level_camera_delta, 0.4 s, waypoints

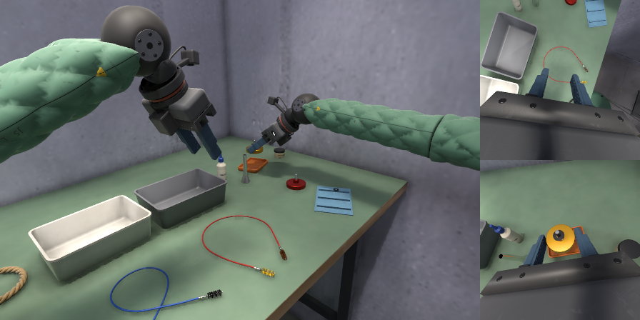R 40 310 912, -69 63 35, 46 1 89, 55. L -72 173 506, 31 87 39, 77 0 -63, 43. Camera 387, -1 36 93, 100 4 0

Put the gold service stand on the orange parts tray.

R494523512500502500490 L500499499
